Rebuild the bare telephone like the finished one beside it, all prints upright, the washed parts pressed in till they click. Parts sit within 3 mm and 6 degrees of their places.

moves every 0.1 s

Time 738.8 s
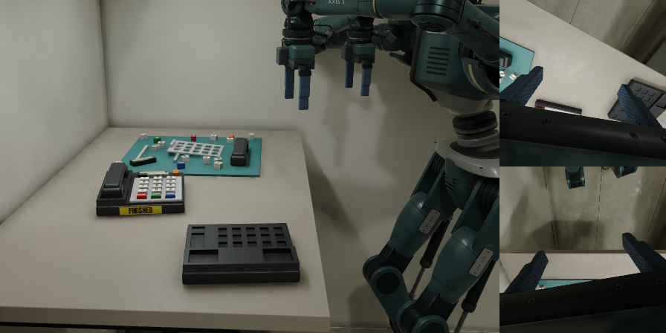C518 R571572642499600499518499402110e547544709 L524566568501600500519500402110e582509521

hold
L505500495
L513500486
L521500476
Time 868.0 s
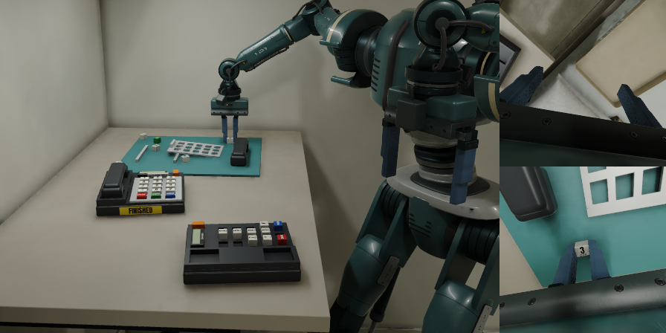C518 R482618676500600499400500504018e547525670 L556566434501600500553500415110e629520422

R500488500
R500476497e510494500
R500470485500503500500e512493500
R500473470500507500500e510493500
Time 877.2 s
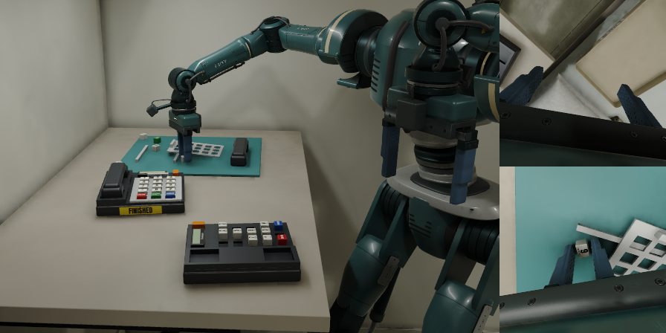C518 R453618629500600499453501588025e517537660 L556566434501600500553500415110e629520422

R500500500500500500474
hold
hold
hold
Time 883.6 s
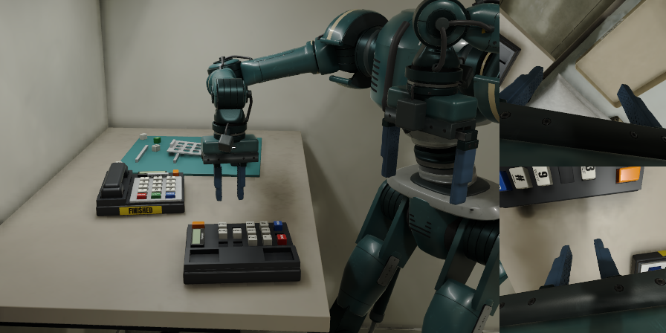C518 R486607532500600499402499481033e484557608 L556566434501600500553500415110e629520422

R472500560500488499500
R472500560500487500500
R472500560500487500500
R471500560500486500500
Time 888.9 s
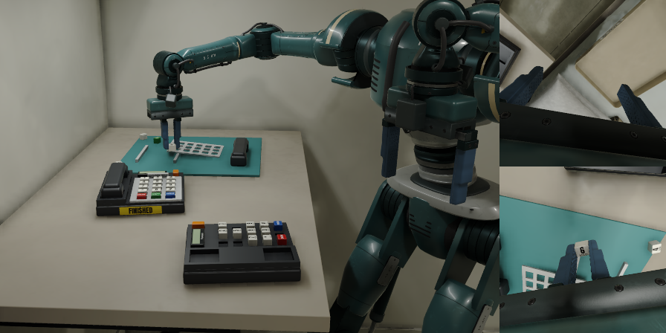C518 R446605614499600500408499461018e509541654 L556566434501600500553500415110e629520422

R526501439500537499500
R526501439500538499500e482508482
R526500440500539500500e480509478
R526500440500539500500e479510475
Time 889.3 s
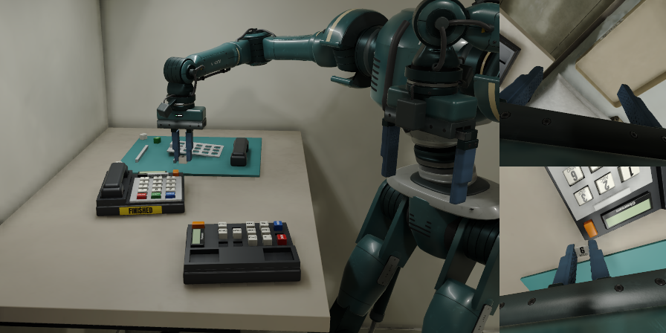C518 R458605585500600499402500520018e501545647 L556566434501600500553500415110e629520422

R526500441500539500500e477512469
R526500440500538500500
R526500440500537500500
R526500440500536500500
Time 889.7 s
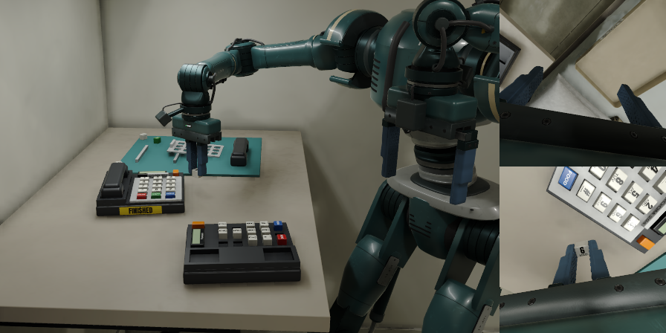C518 R469605560500600499426500568018e491551632 L556566434501600500553500415110e629520422

R525500440500535500500
R525500440500532500500
R526500440499530500500
R526500440499527500500
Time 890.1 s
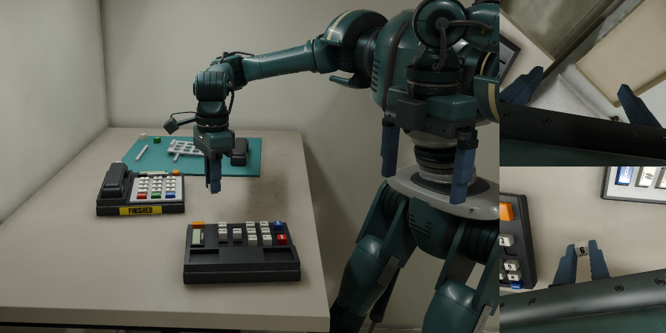C518 R479605535500600499465501593018e484557610 L556566434501600500553500415110e629520422

R525501441500524500500
R523503446500518500500e500504445
R520505454500513500500
R514507467499507501500
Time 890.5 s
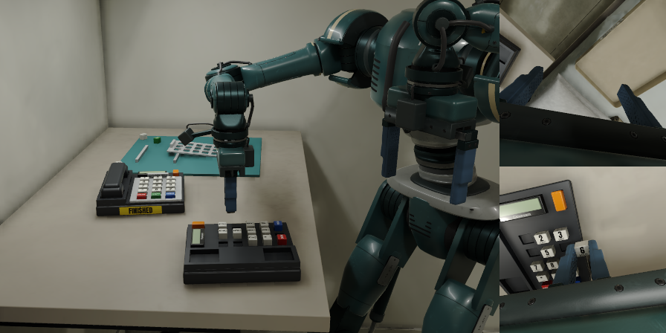C518 R489606512500600500491500600018e484559587 L556566434501600500553500415110e629520422

R509508479
R505506490
hold
hold
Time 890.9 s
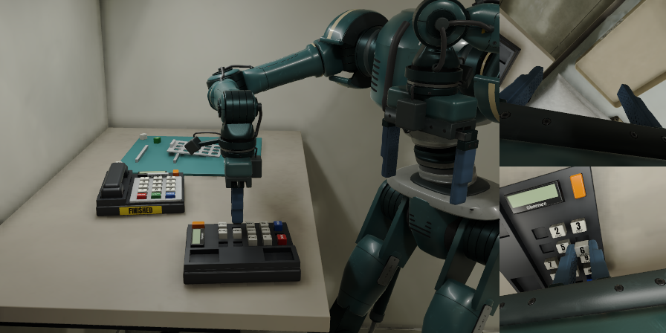C518 R491608506500600499493501600018e485560582 L556566434501600500553500415110e629520422

hold
hold
R499505500
R499510500
R500511500
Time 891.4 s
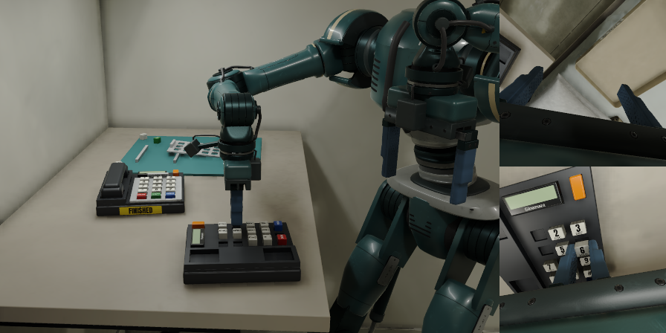C518 R491610506500600499493501600018e485561582 L556566434501600500553500415110e629520422

R501510500
R500511500
R500512500
R500511500
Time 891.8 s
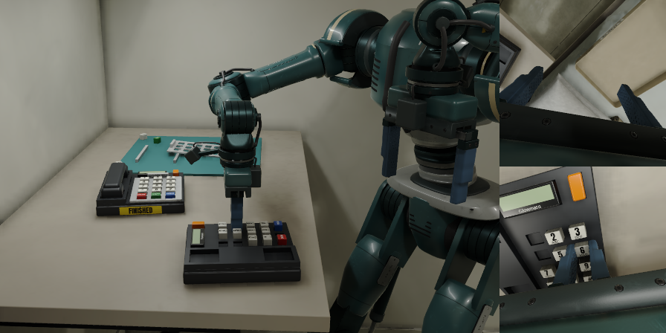C518 R491613506499600499493501600018e486563582 L556566435501600500553500415110e629520422

R500512500501500499500
hold
hold
R500506500
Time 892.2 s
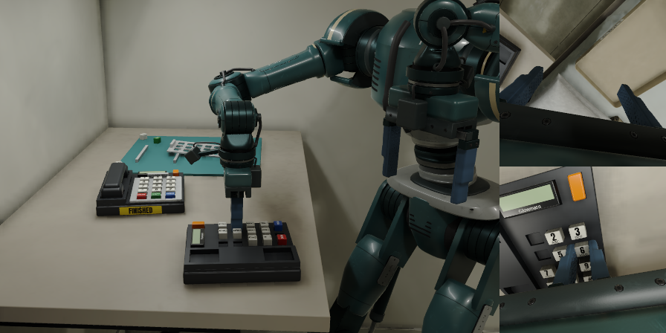C518 R491613506499600499493501600018e486563582 L556566435501600500553500415110e629520422

R500500500
R500499500
hold
hold
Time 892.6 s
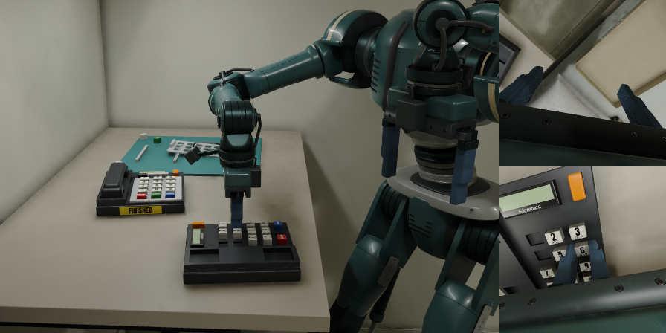C518 R491613506500600499493501600018e486563582 L556566434501600500553500415110e629520422

hold
R500499501
R500500502500500500510
R500500502500500500503
R500499501
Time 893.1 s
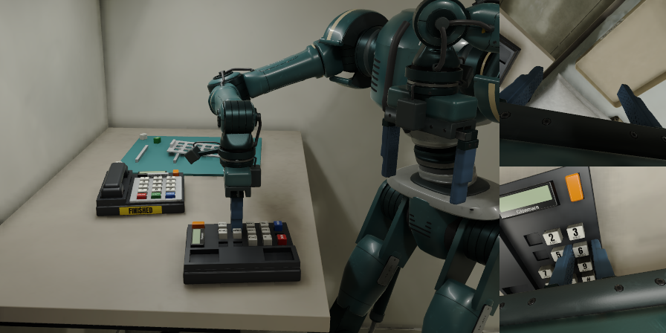C518 R491613507499600499493501600023e486562583 L556566434501600500553500415110e629520422

R500494500
R500489499
R500486499
R501486503500499499538
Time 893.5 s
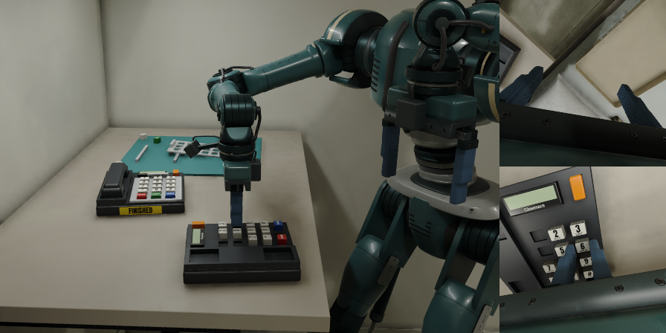C518 R491610507500600499493501600021e485561582 L556566434501600500553500415110e629520422

R500488519500496499500
R499491536500491500500
R499495551500487500500
R500498559500483500500
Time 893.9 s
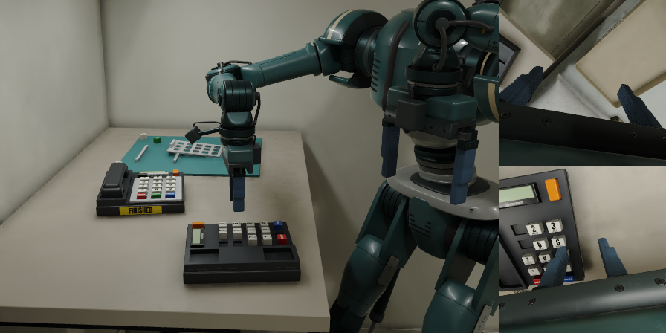C518 R491606516500600499485501599046e483559595 L556566434501600500553500415110e629520422

R500500563500480500500
R500500562500479499500
R500500562501477499500
R500500563501476500500
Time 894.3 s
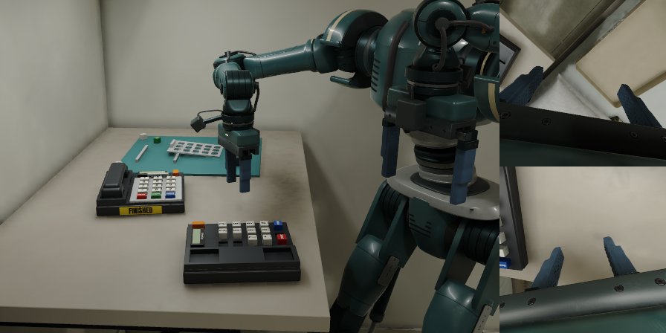C518 R491605546500600499453501588059e488555622 L556566434501600500553500415110e629520422

R500500562500475500500
R499500562500474500500
R499500562500474499500
R500500563501474499500
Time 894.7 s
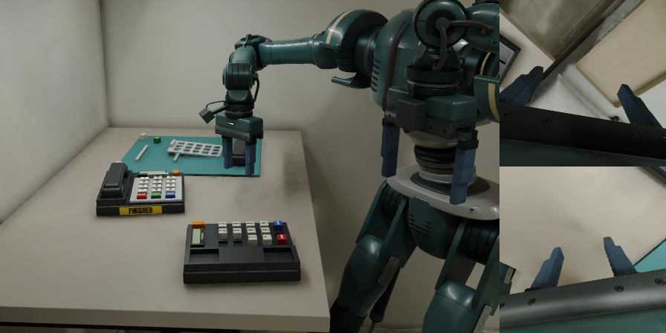C518 R491605572500600498425501566059e502546647 L556566434501600500553500415110e629520422

R499500562500475500500
R499500562500475500500
R499499562500476500500
R500499563500478500500e555469524
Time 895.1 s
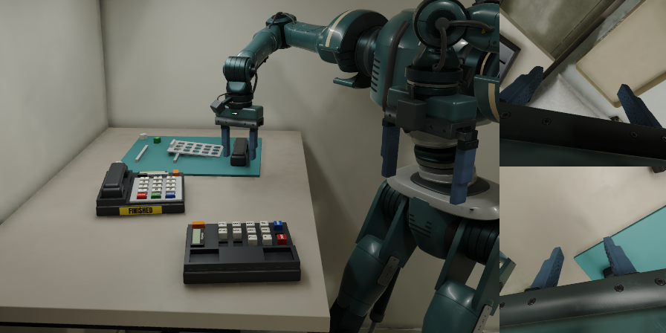C518 R491605598500600499406501535059e524532664 L556566434501600500553500415110e629520422

R500500562500480500500e554474519
R499500561500482500500
R499500556500485500500
R500500548500488500500
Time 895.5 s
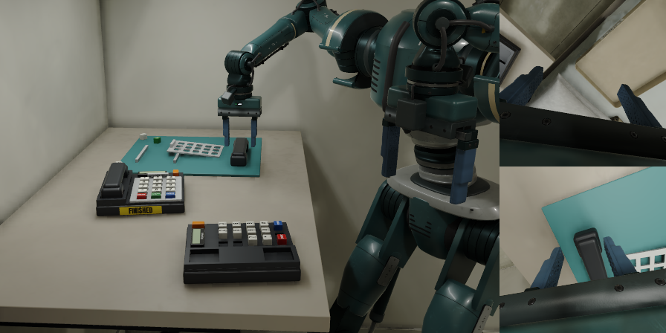C518 R491605623500600498401500510059e544522669 L556566434501600500553500415110e629520422

R500500536501493500500
R500500525
R499500513
R499500504500500500500
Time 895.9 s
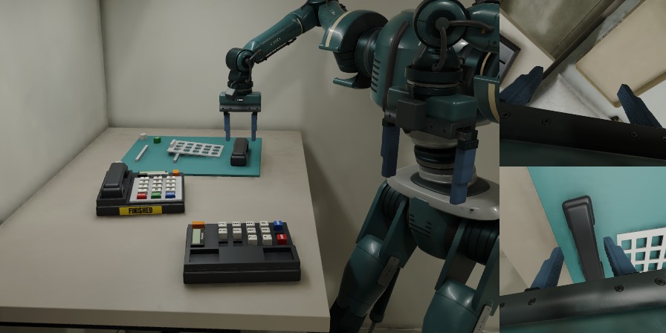C518 R491605634500600499400500504059e550519669 L556566434501600500553500415110e629520422

R500500500
hold
R500501500
R498508501
R497516503500499500500
